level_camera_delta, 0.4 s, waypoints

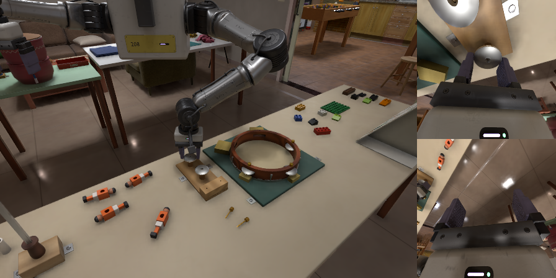R -506 182 581, 0 100 0, -100 0 1, 94. L -69 520 645, 0 100 0, -100 0 2, 47. Base. Camera 574, 0 58 82, 100 0 0

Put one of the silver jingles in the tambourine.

L500500500500500500489 B500500500
